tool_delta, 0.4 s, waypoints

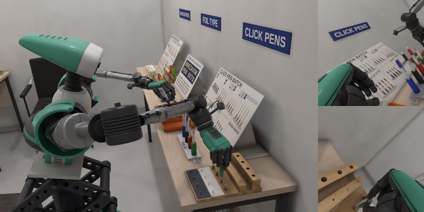R 167 561 753, 2 100 -5, 54 -5 -84, 2, tips 15 34 124, 16 57 126, 6 44 74, -10 40 66, -21 39 60. L 8 507 1245, 51 74 -44, -63 67 39, 8, tips 15 -35 125, 21 -58 125, 4 -59 126, -12 -59 122, -28 -61 110. Base. Camera 1446, -3 40 92, 100 8 0

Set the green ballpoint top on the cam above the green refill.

R500501430500502469498t501509497i501492496m500500497r500500497l501500497 L500500500t500500500i500501501m500500500r500500500l500500500 B500500500
